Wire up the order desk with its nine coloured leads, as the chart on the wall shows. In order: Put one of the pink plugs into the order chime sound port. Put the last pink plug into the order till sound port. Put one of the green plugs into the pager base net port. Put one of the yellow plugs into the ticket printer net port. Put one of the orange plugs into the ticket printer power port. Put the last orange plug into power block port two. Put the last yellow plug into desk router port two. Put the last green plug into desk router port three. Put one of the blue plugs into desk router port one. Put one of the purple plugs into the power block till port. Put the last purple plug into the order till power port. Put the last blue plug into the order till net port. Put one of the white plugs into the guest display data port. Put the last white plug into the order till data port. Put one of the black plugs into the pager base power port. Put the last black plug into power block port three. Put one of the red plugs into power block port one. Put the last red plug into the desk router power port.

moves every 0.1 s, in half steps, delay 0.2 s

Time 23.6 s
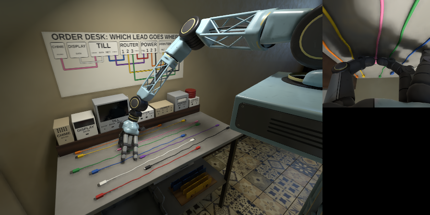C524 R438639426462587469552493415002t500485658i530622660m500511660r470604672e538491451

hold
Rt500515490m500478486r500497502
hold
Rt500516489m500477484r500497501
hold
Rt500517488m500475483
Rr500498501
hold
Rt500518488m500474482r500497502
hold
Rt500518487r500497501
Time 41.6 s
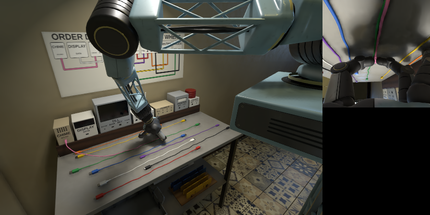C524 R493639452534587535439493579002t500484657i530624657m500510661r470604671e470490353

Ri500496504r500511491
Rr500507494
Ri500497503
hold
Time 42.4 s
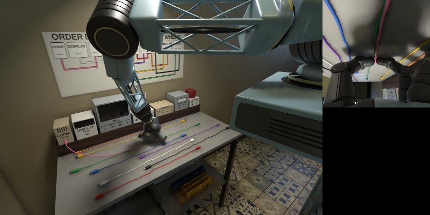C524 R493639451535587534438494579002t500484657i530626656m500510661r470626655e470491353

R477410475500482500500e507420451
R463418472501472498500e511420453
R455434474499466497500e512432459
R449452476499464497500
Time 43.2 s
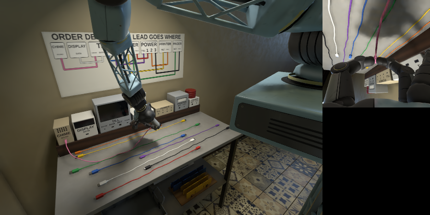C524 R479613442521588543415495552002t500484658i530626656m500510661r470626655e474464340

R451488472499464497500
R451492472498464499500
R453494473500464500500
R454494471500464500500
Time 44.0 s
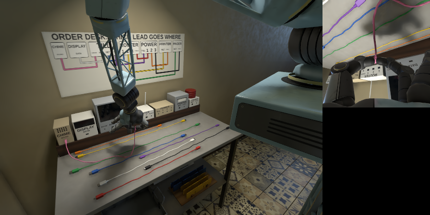C524 R458609430497587548400497500002t500484658i530626656m500510661r470626655e478452336

R446500474499462502500
R441504478499462502500
R437506482500464500500
R426514488498464499500
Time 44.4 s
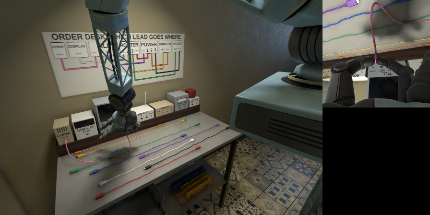C524 R446609424485588546404497473002t500484658i530626656m500510661r470626655e480448339

R421520494498466499500
R421528513499474502500
R432532526499486502500
R452530532499494502500
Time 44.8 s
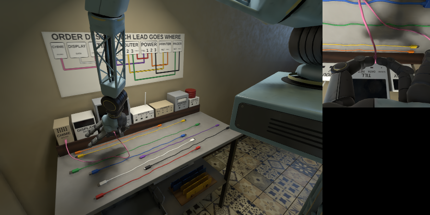C524 R430613422475588540414498450002t500484658i530626656m500510661r470626655e479450347

R471524530
R489514519
hold
hold
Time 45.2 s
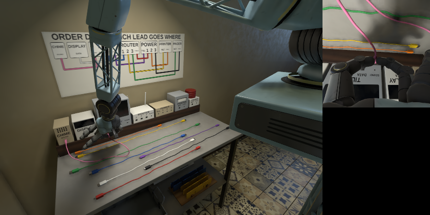C524 R421619428473588539416498446002t500484658i530626656m500510661r470626655e477458355

hold
R495494509
R488490516
R484490523
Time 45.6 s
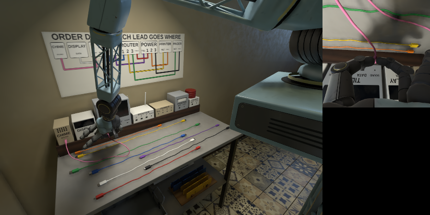C524 R420619428473588539416498446002t500484658i530626656m500510661r470626655e477458356

R482492527
R485494526
R488496521
R492498514
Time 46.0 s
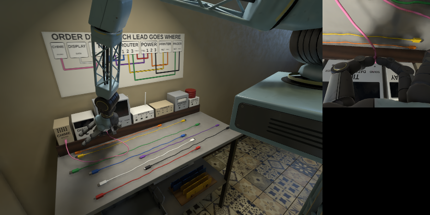C524 R417617433472588539416498446002t500484658i530626656m500510661r470626655e477459359

R494500510
R497500510
R498500508
R496500507
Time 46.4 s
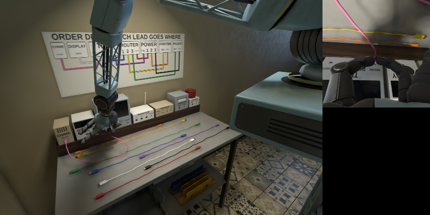C524 R415617436473588539416498446002t500484658i530626656m500510661r470626655e478459362

R496500507
hold
hold
R501498503500500500500
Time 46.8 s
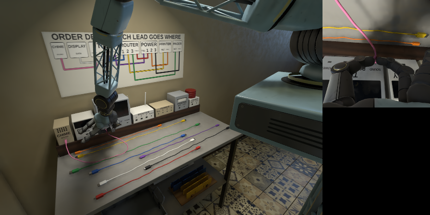C524 R414617438473588539416498446002t500484658i530626656m500510661r470626655e478460364

hold
R497498505
R490498517
R485498530
R487498527
hold
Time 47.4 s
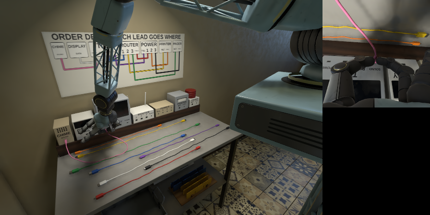C524 R414617438473588538416498446002t500484658i530626656m500510661r470626655e478460365

hold
hold
R498498508t500509495m500484490
R499498506t500499500m500499500
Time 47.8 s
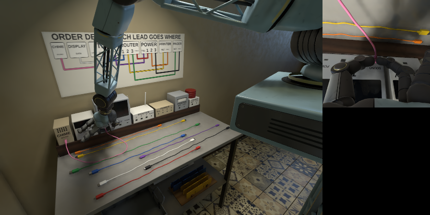C524 R413617440473588538416498445002t500484658i530626656m500510661r470627655e478461367

R500498504m500501500
R503496502t500499500
R508490493t500498500m500501500
R514478483t500498500m500501500
R533464459t500495500m500505499
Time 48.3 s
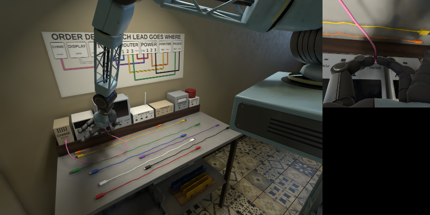C524 R413617441472588539417498445004t500484658i530626656m500511661r470627655e478461366

R552456445t500492500m500510499r500499501
R575464465500508500500t500494500i500499501m500508499
R596480502500514500500t500497500r500499501
R605494530498522499500t500501500r500499501
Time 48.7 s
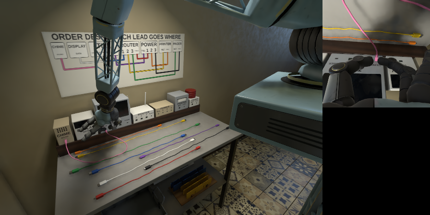C524 R419610433472588539416497446013t500479658i530626656m500515661r470626655e480452360

R605498537498526499500
R602498540500530500500
R600500539500534500500
R599502540500536500500
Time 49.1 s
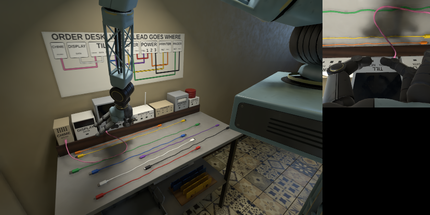C524 R440607436477588542409496458020t500477657i530625657m500520660r470625656e483445359

R598500542501536498500
R594500540501538498500
R591502538500538500500
R590502536500538500500
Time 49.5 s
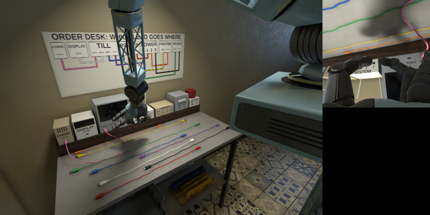C524 R462607445488588546402496482019t500478658i530625657m500520660r470625657e484444361

R592502537500538500500
R590502533500538500500
R590502533501538498500
R591502531501538498500
